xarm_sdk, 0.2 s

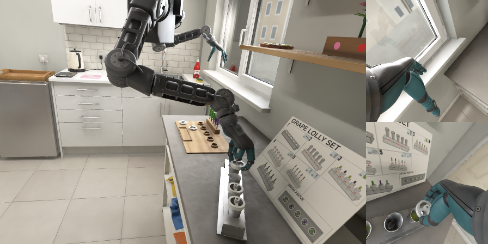R 451 -506 153, 1 0 -100, 72 -70 1, 43, tips 14 16 124, 24 74 125, 6 75 125, -11 43 56. L 323 499 383, 0 0 -100, -100 0 0, 96, tips 15 12 123, 21 -106 124, 4 -106 125, -13 -107 122. Base. Camera 334 -1195 553, -12 92 -37, 98 16 8
right.set_servo_cartesian([450.5, -506.2, 153.2, 179.5, -0.2, 45.8])
right.set_gripper_position(383)
right.move_thumb(14.5, 16.1, 124.2)
right.move_index(24.1, 74.2, 125.3)
right.move_middle(5.8, 74.5, 125.2)
right.move_ring(-10.8, 43.0, 55.8)
left.set_servo_cartesian([323.0, 498.9, 383.3, -180.0, 0.0, -90.1])
left.set_gripper_position(850)
left.move_thumb(15.0, 12.0, 123.1)
left.move_index(21.1, -105.7, 124.2)
left.move_middle(4.0, -106.2, 125.3)
left.move_ring(-12.5, -106.9, 121.5)
base.move(0.0, 0.0, 0.0)

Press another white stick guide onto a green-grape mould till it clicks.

right.set_servo_cartesian([450.3, -506.0, 153.4, 179.4, -0.2, 45.8])
right.set_gripper_position(251)
right.move_thumb(16.4, 37.9, 120.1)
right.move_index(22.2, 63.2, 123.3)
right.move_middle(6.0, 64.2, 122.4)
right.move_ring(-10.8, 43.0, 55.7)
left.set_servo_cartesian([323.1, 499.0, 383.6, -180.0, 0.0, -90.1])
base.move(0.0, 0.1, 0.0)
